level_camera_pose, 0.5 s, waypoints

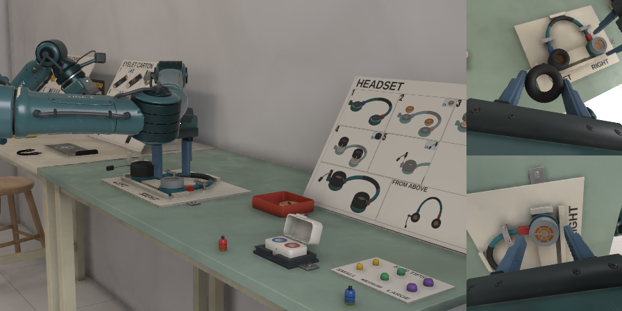R -132 291 1398, 0 100 0, -76 0 -65, 64. L -304 206 1558, 61 79 1, 2 0 -100, 58. Camera 349, 0 18 98, 100 -1 0
R467573600500600500424500435064 L424552640561579501502500400058

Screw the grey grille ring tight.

R472562585517598506442515420064 L439555626560580496494500400049
